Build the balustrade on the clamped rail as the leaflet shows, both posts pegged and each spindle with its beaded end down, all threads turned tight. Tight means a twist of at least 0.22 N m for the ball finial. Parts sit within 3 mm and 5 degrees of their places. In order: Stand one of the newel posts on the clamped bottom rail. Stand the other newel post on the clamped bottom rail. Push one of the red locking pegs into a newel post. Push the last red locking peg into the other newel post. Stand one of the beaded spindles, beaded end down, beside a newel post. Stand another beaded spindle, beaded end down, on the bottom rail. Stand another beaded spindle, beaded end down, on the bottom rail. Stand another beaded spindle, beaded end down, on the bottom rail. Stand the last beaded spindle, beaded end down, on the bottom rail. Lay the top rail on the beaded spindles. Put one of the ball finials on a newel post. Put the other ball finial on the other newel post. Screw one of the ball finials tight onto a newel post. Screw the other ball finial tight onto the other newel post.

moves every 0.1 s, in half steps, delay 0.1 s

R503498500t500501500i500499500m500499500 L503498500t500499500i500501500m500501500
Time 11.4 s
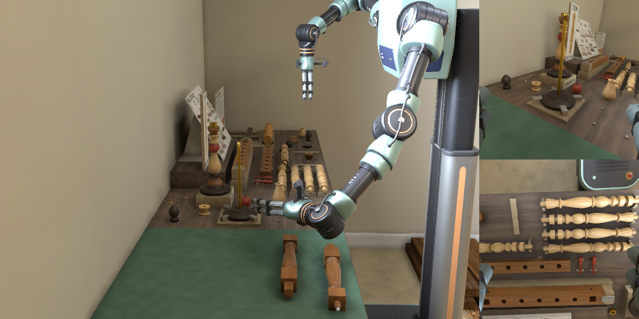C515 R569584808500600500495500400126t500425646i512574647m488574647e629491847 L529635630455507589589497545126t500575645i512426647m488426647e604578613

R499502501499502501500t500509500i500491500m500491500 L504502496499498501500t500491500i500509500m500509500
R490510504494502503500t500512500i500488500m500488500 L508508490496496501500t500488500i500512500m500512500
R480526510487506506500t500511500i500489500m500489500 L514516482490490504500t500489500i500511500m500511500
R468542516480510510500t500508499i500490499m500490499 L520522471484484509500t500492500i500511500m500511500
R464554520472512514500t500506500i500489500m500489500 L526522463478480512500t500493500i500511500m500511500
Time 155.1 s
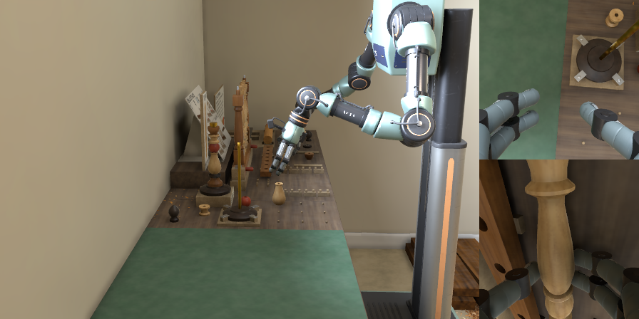C515 R555664880459587472591541494026t500475645i512519646m488517646e631573851 L529619663458591502504500600038t500529645i512473647m488473647e628586644

Rt500517494
R503492500
R501482499
R497470494504498502500
R496462487508496503500t500518494i500485495m500486495
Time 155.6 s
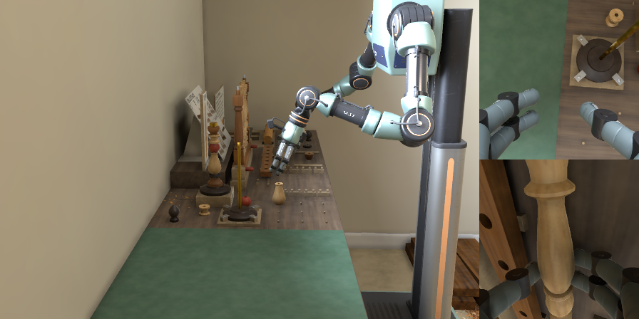C515 R554662880459587473591541494026t500476645i512519647m488517646e632573852 L529619663458591502504500600038t500529645i512473647m488473647e628586644

R491454473512492508500t500521492i500483493m500484494
R489452458519488512500t500523491i500481492m500482493
R487452447525484515500t500524490i500480492
R486454440525482515500
R485454433526482517500i500479491m500486494
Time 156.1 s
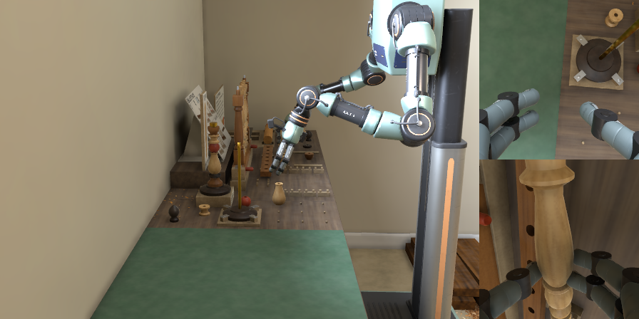C515 R551650872454587484587548512022t500477644i512519646m488513645e646569856 L529619664458591502504500600038t500529645i512473647m488473647e628586644

R485456421523482517500i500481493m500485494
R484460412523482517500
R485456430529482517500t500512496i500489497m500489497
R490452439529480517500i500492498m500492498
R496462455522484512500t500490508i500506506m500506506
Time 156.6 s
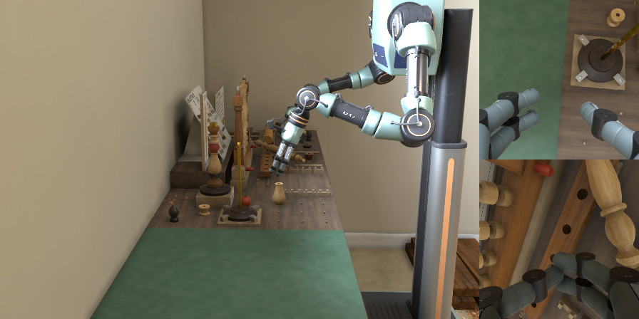C515 R547638854443582498575553540000t500496638i512503641m488502641e656568856 L529619662458591502503499600038t500529645i512473647m488473647e628586644

R501480480510492508500t500492507i500505505m500505505
Rt500494506i500503504m500502504
R500500500500500500500t500501502i500498501
Rt500504500m500498500
R501498499t500505500
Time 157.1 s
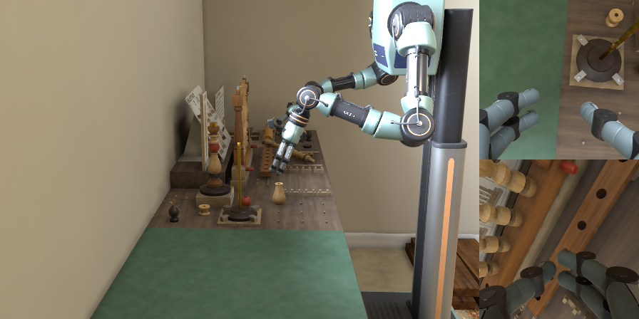C515 R546635850440580500570553548000t500489646i512506647m488505647e658569854 L529619663458591502504500600038t500529645i512473647m488473647e628587644

Rt500505498i500497498m500496498
Rt500513493i500490495m500488495
Rt500521487i500483491m500482491
Rt500517490i500485493m500486493
Rt500510495i500492497m500492496
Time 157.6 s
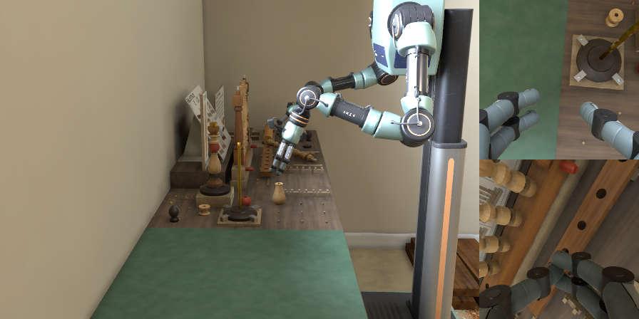C515 R546634850440580500570553548000t500496643i512501644m488500645e658569854 L529619663458591502504500600038t500529645i512473647m488473647e628586644

Rt500503499i500498500m500498499
R501500499t500498501i500502501m500502501 L501500499
R501510499t500498500e499514499 L501510499e499512501
R501524499e500528500 L503526500e499528501
R501538499e499542499 L503540500e500540503
R501548499e499550493 L501548499e501544504
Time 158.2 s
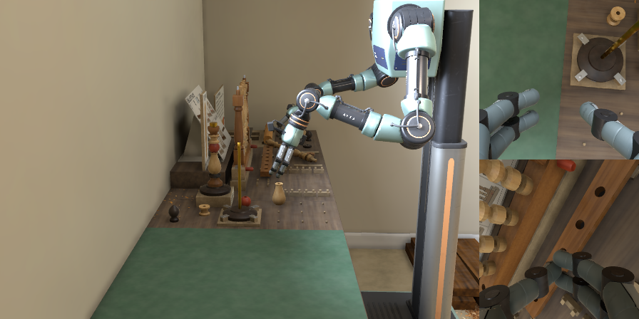C515 R546637850440580501570553548000t500493644i512502646m488502646e658572854 L529622663458591502504500600038t500529645i512473647m488473647e628589644

R500550500e500550492 L501548499e501544504
R501544499t500501500e499546496 L503546500e500544503
R501536499e500540500 L503538500e500542500
R503538500i500499500m500499500e501540501 L501538499e500540500
R503538500t500501500e500540500 L501538499e497540500
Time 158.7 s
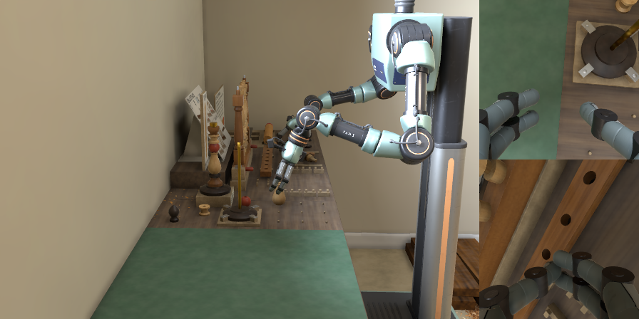C515 R546651850440580501570553548000t500493644i512502646m488502646e658585853 L529635663458591502504500600038t500529645i512473647m488473647e629601645

R501530499e500534506 L500530500e496538498
R501514499e499522511 L500516500e496530496
hold
hold
hold
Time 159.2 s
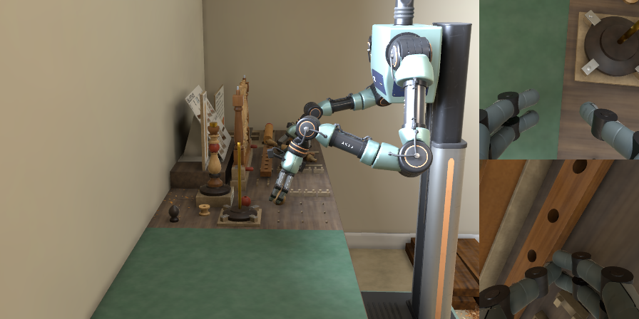C515 R546657850440580501570553548000t500493644i512502646m488502646e658592854 L529642663458591502504500600038t500529645i512473647m488473647e628610644

hold
R501498501
R504494510500498497500t500498500i500503500m500502500
R507488523498494491500t500489501i500513501m500513501
R515476543495490486500t500482501i500523501m500523501 L503498500
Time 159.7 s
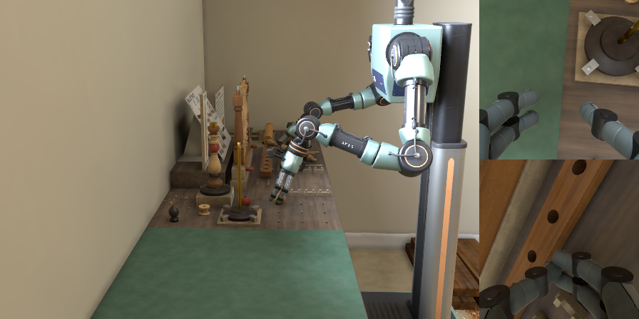C515 R546657851440580500570552548000t500493644i512502646m488502646e658590855 L529642663458591502504500600038t500529645i512473647m488473647e628609644

R520466560494486481500t500480501m500520500
R522460572491484476500i500516500m500516500
R522458580491482473500
R522462583491482473500t500497500m500505500
R522470583488482473500
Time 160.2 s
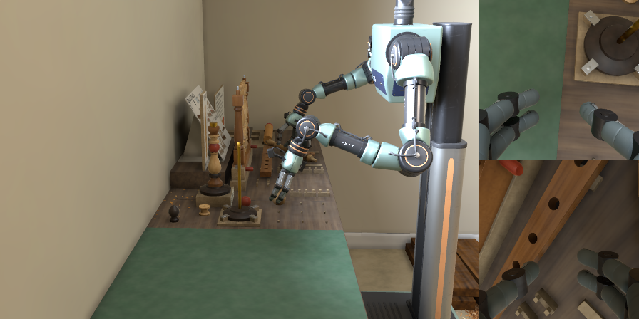C515 R552649867458590488573542555038t500472646i512527647m488526647e651568871 L529642664458591502504500600038t500529645i512473647m488473647e628609644

R519484583488480473500
R518500579490480474500
R514514569491482478500
R509522557491486481500
R508524544494488484500
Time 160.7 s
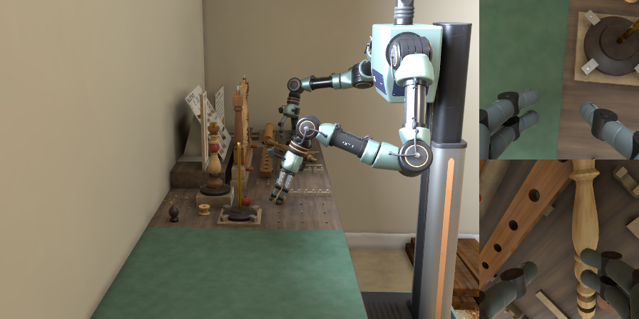C515 R557646889482595473571531563041t500470646i512528647m488528647e636577867 L529642664458591502504500600038t500529645i512473647m488473647e628609644

R506522527498492489500
R504514516500496492500
R503506506 L503498497
R503500500
hold
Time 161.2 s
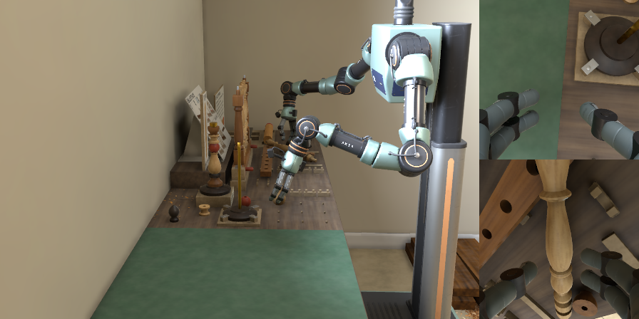C515 R558651896493594467570528566041t500470646i512528647m488528647e619580862 L529642663458591502504500600038t500529645i512473647m488473647e628609644

hold
R500502497
R500508494500498500500
R500516492
R502522490
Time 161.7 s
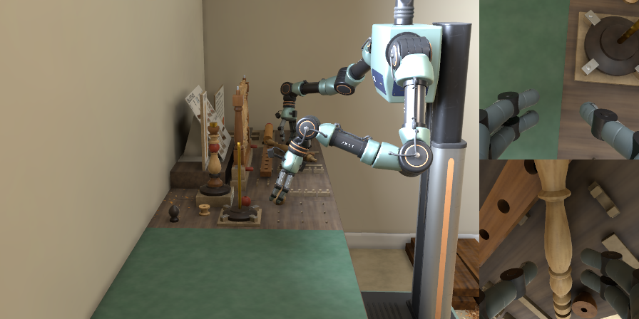C515 R558652896493594468569527567041t500470646i512528647m488528647e619580862 L529642663458591502504500600038t500529645i512473647m488473647e628609644

R502524490
R501524489
R499522490
R500520492t500504500i500496500m500496500
R500514492t500505500i500495500m500495500
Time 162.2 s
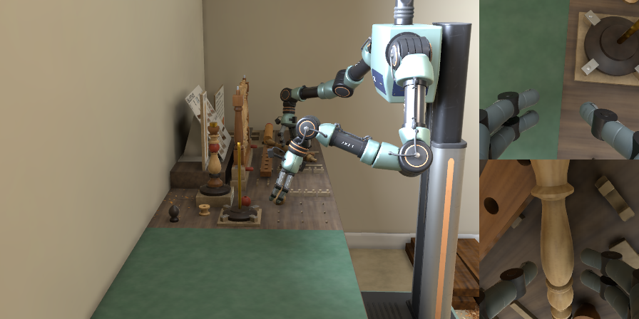C515 R558659894494594468569527567041t500470646i512528647m488528647e617582859 L529642663458591502504500600038t500529645i512473647m488473647e628609644

R500508494t500505500i500495500m500495500
Rt500505500i500495500m500495500
Rt500501500i500495500m500495500
Ri500495500m500495500
Rt500499500i500500499m500495500
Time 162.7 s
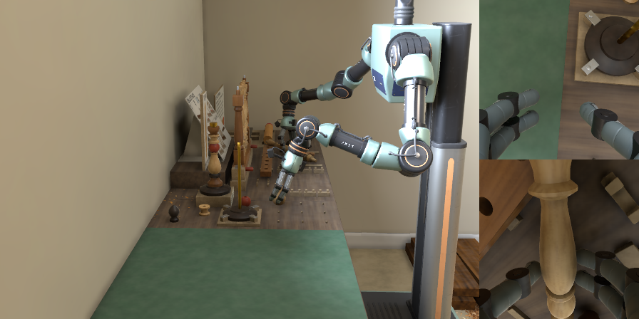C515 R558661893493594468569527567030t500475646i512523647m488522647e616583858 L529642663458591502504500600038t500529645i512473647m488473647e628609644

Rm500494500
Rt500511497i500492498m500494498
Rt500521493i500484496m500488495
Rt500522491i500484495m500487494
Rt500519493i500486496
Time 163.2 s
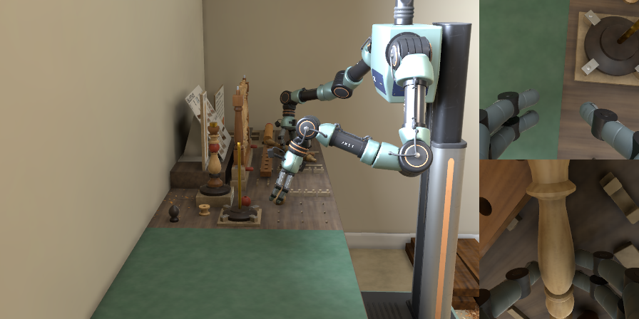C515 R558661893494595468569527567027t500476646i512520646m488518647e616583858 L529642663458591502504500600038t500529645i512473647m488473647e628609644

R503492497t500519493i500485495m500486495
R503484497t500520493i500484495
R503470500i500483494
R503454500t500520492m500485494
R501436499t500521492
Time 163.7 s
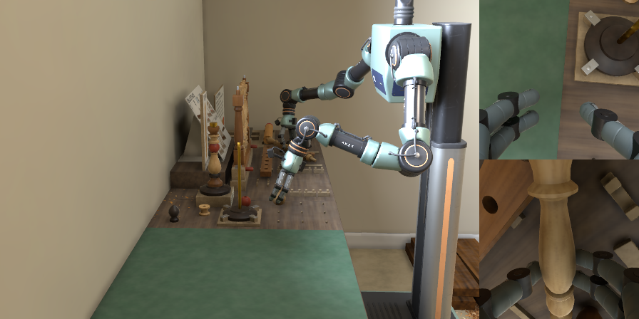C515 R558659893493595468569527567026t500477645i512520647m488518646e618583859 L529642663458591502504500600038t500529645i512473647m488473647e628609644

R503424497t500523491i500481493m500483494
R503420497t500526489i500479492m500481493
R503424497
R501440499
R501464499
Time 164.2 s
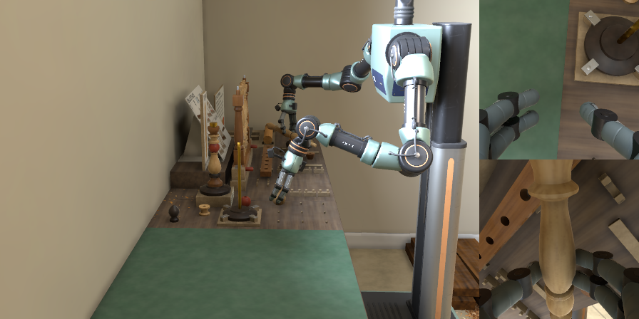C515 R558640893493595469569527567025t500477645i512520647m488518646e627577866 L529642663458591502504500600038t500529645i512473647m488473647e628609644

R503482497
hold
hold
hold
B500504500
B500516500
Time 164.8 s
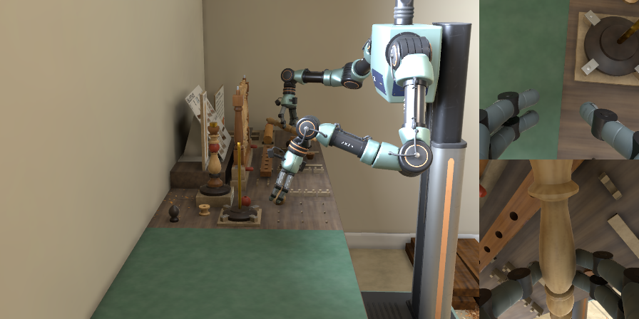C515 R558635893494595468569527567025t500477645i512520647m488518646e628575867 L529642663458591502504500600038t500529645i512473647m488473647e628609644

B500532499
B500545499
B501550499
B501547499
B500538499
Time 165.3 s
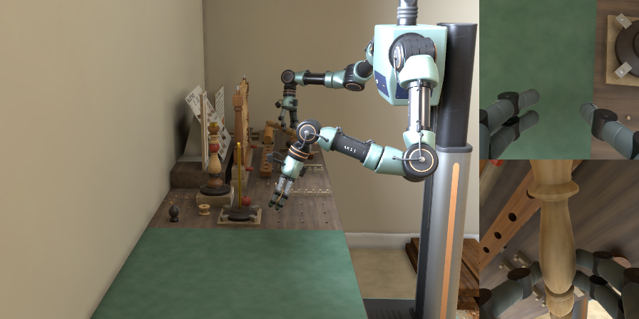C515 R557635875493595468569527567025t500477645i512520647m488518646e627575850 L528642645458591502504500600038t500529645i512473647m488473647e627609625

B500522500
hold
Rt500525489i500478491
hold
hold
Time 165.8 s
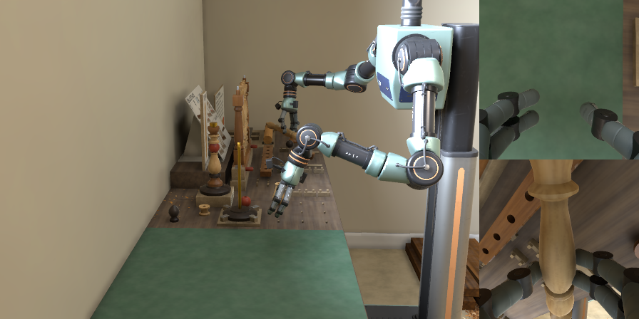C515 R556635865493595468569527567025t500477645i512520646m488518646e626575839 L527642636458591502504500600038t500529645i512473647m488473647e626609616

hold
hold
hold
hold
hold
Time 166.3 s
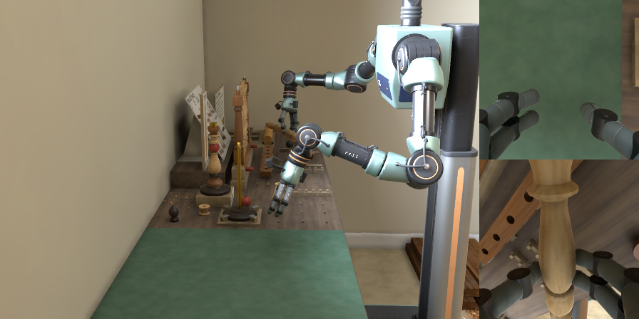C515 R556635865493595468569527567025t500477645i512520646m488518646e626575839 L527642635458591502504500600038t500529645i512473647m488473647e626609616

hold
R495494488503500503500
R487490477508498506500
R479486459515496511500
R471484445519494518500
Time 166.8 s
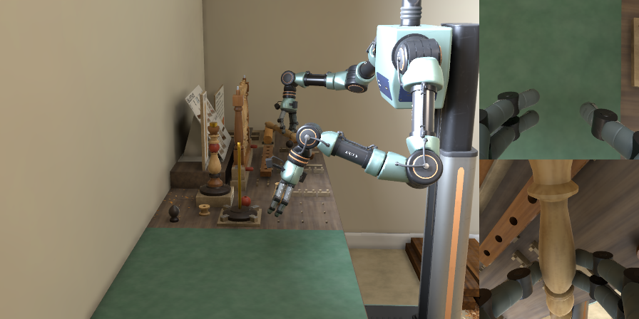C515 R554635863492595471568527568025t500477645i512520646m488518646e628575840 L527642636458591502504500600038t500529645i512473647m488473647e626609616

R468480432522494521500
R468474426523492522500
R472472428523490525500
R476472430523490525500
R482470430521490526500
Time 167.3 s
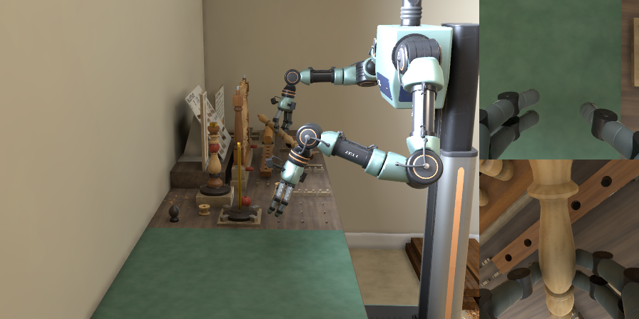C515 R545630847475596490559523578025t500477645i512520646m488518646e639569843 L527642636458591502504500600038t500529645i512473647m488473647e626609616

R485470433520490525500
R486470437520488525500
R486468440519488526500
R486468440519486526500
R483468443520486528500
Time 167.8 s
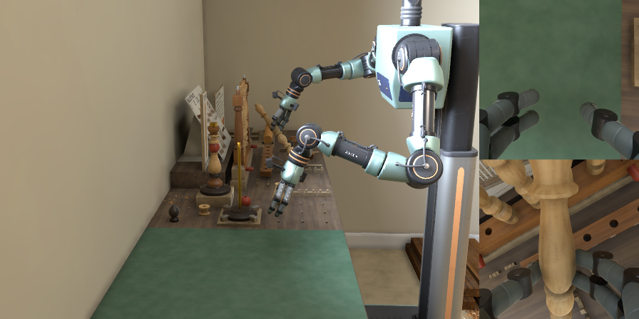C515 R539623829453588506545518587025t500477645i512520646m488518646e643561846 L527642636458591502504500600038t500529645i512473647m488473647e626609616

R481468447517488528500
R477466448517486528500
R472466452517486528500
R467466455517488528500
R458468457517486530500
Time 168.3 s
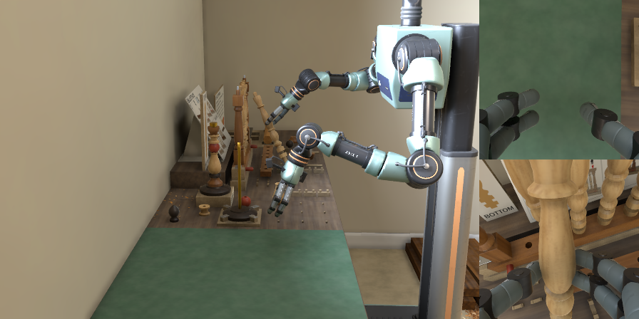C515 R532614815431571512529512595025t500477645i512520646m488518646e646578838 L527642636458591502504500600038t500529645i512473647m488473647e626609616

R449468460517486530500
R442470463516486529500
R435472467513486529500
R430474471512486527500
R434478479510488523500
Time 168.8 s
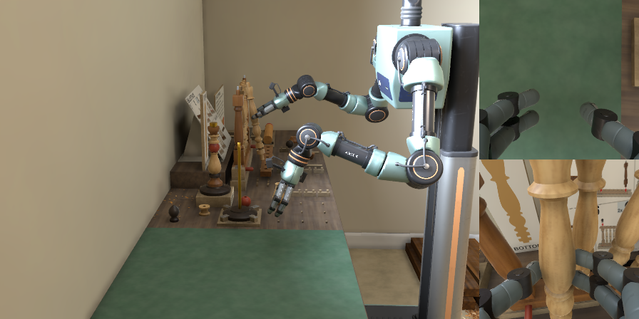C515 R516605805413549511514503599025t500477645i512520646m488518646e640603815 L527642636458591502504500600038t500529645i512473647m488473647e626609616

R451484485508492517500
R468488491504496513500
R486492497501498507500
hold
hold
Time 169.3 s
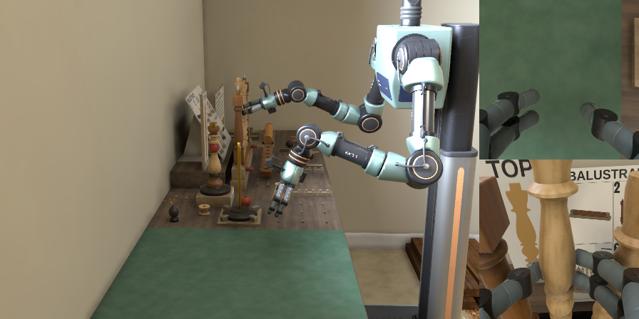C515 R504602801407535508507499600025t500477645i512520646m488518646e632609804 L527642636458591502504500600038t500529645i512473647m488473647e626609616

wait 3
R503500500t500525490i500477490m500482493
R503504500
R501506501
R501508501
R501508501
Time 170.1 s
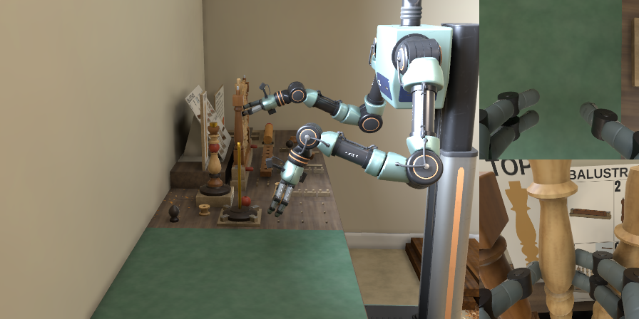C515 R504603801407535507507499600025t500477645i512520646m488518646e633610803 L527642636458591502504500600038t500529645i512473647m488473647e626609616

R503508500
R501506499
R501506499
R503506500
R503508500
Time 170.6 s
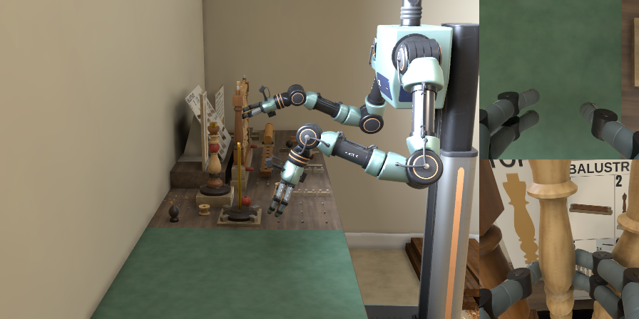C515 R504606801407535507507499600025t500477645i512520646m488518646e633610802 L527642636458591502504500600038t500529645i512473647m488473647e626609616

R503508500
R504510499
R504510499
R503508500
R503506500500500503500
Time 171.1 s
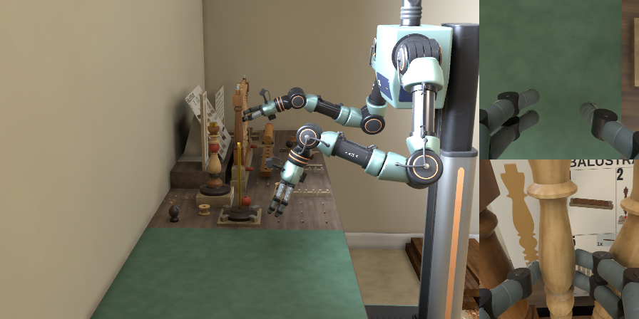C515 R504609801407535507507499600025t500477645i512520646m488518646e635611801 L527642636458591502504500600038t500529645i512473647m488473647e626609616

R503506500
R504508499
R504508499
R503506500
R503504500
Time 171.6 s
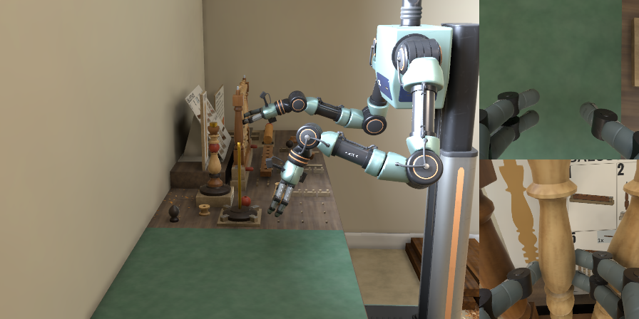C515 R504611801406534507507499600025t500477645i512520646m488518646e636611800 L527642636458591502504500600038t500529645i512473647m488473647e626609616

hold
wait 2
Rt500513496i500488496m500491497
R501500501t500499500i500499500m500499500
Rt500499500i500501500m500501500
Rt500498500i500503500m500503500
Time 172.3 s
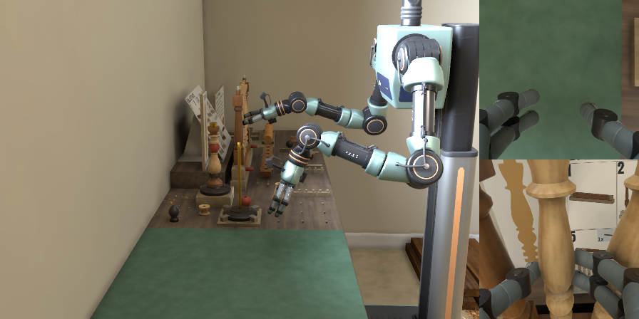C515 R504612801406534507507499600028t500475646i512521646m488518647e636611800 L527642635458591502504500600038t500529645i512473647m488473647e626609616

Rt500497500i500504500m500504500
Rt500496500i500505500m500508500
hold
Rt500499500i500503500
hold
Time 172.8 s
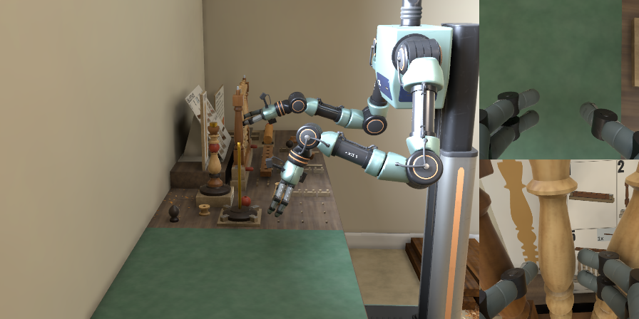C515 R504612802406534507507499600039t500471646i512526647m488526647e636611800 L527642636458591502504500600038t500529645i512473647m488473647e626609616

hold
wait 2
R506496500
R513494499
R524492500
R537486499
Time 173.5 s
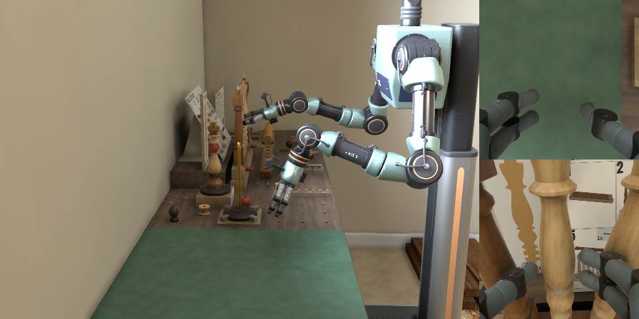C515 R506612801406534507507499600040t500471646i512527647m488527647e637611801 L527642636458591502504500600038t500529645i512473647m488473647e626609616

R548486502503496497500
R551494508509492492500
R549504515512488486500t500492500i500508500m500508500
R543516520516484482500t500491500i500510500m500510500
R537522526519480480500
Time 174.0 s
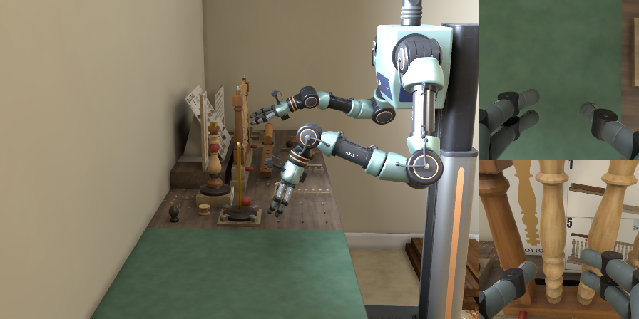C515 R518611803409541503500492600046t500467646i512531647m488530647e647603814 L527642635458591502504500600038t500529645i512473647m488473647e626609616

R531524528519480477500
R530526530521480475500
R528526531522480477500
R526524531522478477500
R523526531521478475500
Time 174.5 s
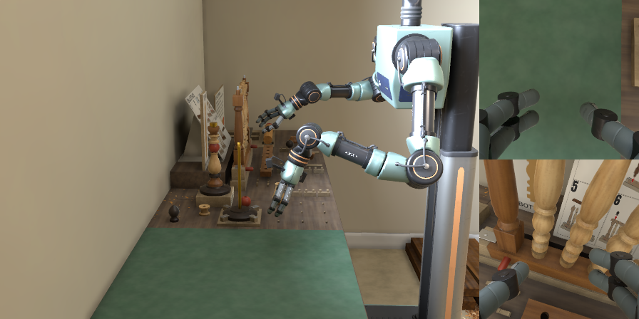C515 R526619811420560497477474594058t500462646i512537647m488537647e650584834 L527642636458591502504500600038t500529645i512473647m488473647e626609616

R521526532519480477500
R520524533521478475500
R517524533521478475500
R513524532521478478500
R511526533522480477500
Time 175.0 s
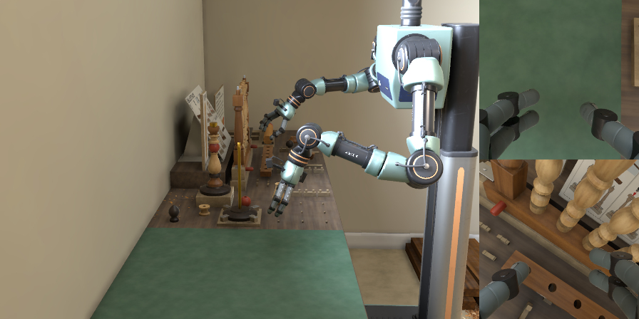C515 R532627820436577495452466581058t500462646i512537647m488537647e647575840 L527642636458591502504500600038t500529645i512473647m488473647e626609616

R511526533521480475500
R508526533521478475500
R507524534522478477500
R506524533522480477500
R504526534521480478500
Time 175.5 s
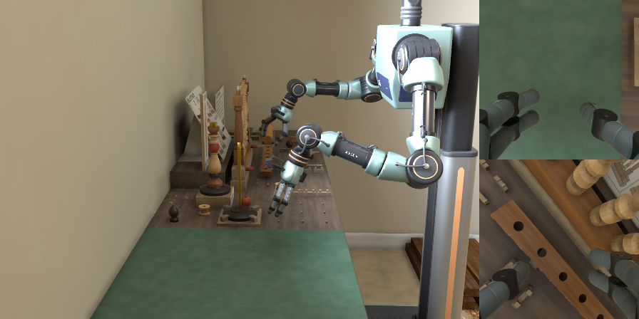C515 R534635830456590501429465562058t500462646i512537647m488537647e640584834 L527642636458591502504500600038t500529645i512473647m488473647e626609616

R501526534521480478500
R501526534522480477500
R498526534522478474500
R498526534521480475500
R497526532522480477500
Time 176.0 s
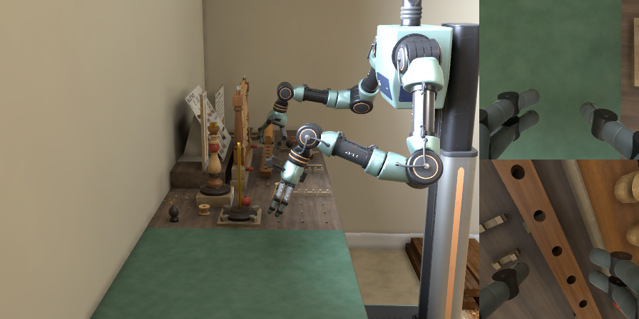C515 R535643840476596512412474540058t500462646i512537647m488537647e628594825 L527642636458591502504500600038t500529645i512473647m488473647e626609616

R496526534522480477500
R493526534522480477500
R493526534521478475500
R491526532519480477500
R492524529519482480500
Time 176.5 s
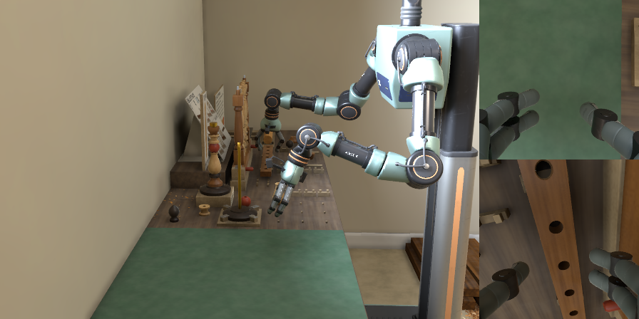C515 R533651850495596527402490517058t500462646i512537647m488537647e615598815 L527642636458591502504500600038t500529645i512473647m488473647e626609616

R493518522518486484500
R496510517512490489500
R498504510507494493500
hold
hold
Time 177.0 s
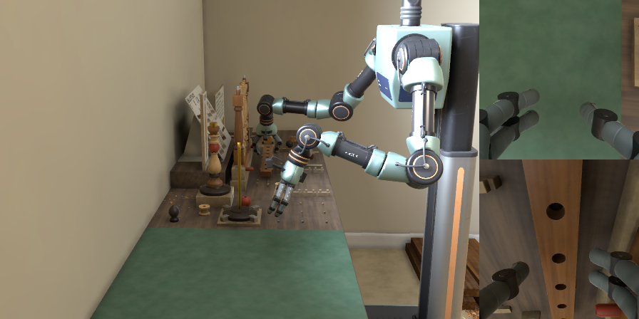C515 R532655855503593537400501507058t500462646i512537647m488537647e606598810 L527642636458591502504500600038t500529645i512473647m488473647e626609616

hold
hold
R501502501
R503508503
R503514506
R502520509500502503500
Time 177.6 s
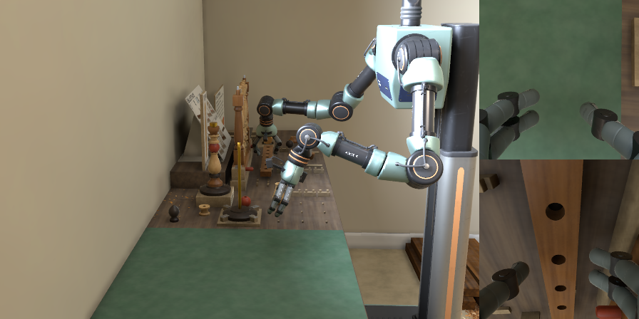C515 R532656855503593537400501507058t500462646i512537647m488537647e606598809 L527642636458591502504500600038t500529645i512473647m488473647e626609616

R502524509
R504524510501500501500
R502522509
R504518507t500504500i500496500m500496500
R503514506t500505500i500495500m500495500
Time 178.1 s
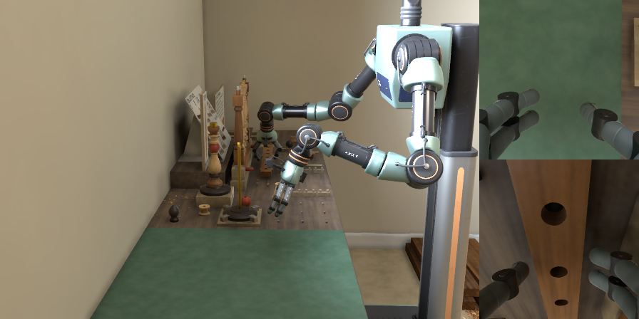C515 R532663858502593537400499508058t500462646i512537647m488537647e605598809 L527642636458591502504500600038t500529645i512473647m488473647e626609616

R501508504t500505500i500495500m500495500
R500502500t500506500i500495500m500495500
Rt500506500i500495500m500495500
Rt500506500i500495500m500495500
Rt500500499i500495500m500495500
